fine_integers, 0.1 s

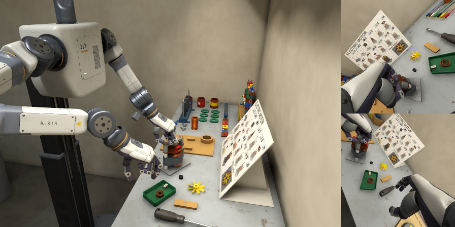R 441 -306 194, -2 -2 -100, 87 50 -3, 54, tips 15 12 124, 24 82 126, 6 81 126, -10 40 66, -21 39 59. L 440 -14 134, 0 7 -100, -100 3 0, 0, tips 18 -34 106, 19 -56 108, 7 -43 74, -10 -40 66, -21 -39 59. Base. Camera 668 -846 644, -22 89 -39, 97 24 -1
44104,-30605,19443,-15700,-27133,475,5438,1520,1221,12438,2385,8171,12574,583,8147,12580,-984,4030,6581,-2133,3899,5946,43954,-1438,13374,-21553,22176,727,46,1779,-3412,10606,1867,-5607,10770,661,-4310,7350,-1008,-4016,6580,-2120,-3942,5928,0,0,0

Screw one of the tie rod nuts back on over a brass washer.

44055,-30465,19483,-15704,-27141,491,5413,1509,1251,12436,2380,8233,12574,581,8187,12575,-989,4030,6583,-2094,3908,5891,43949,-1371,13274,-15500,26649,523,0,1779,-3912,10406,1967,-5207,10570,660,-4307,7083,-1009,-4015,6310,-2115,-3942,5643,-1,2,2
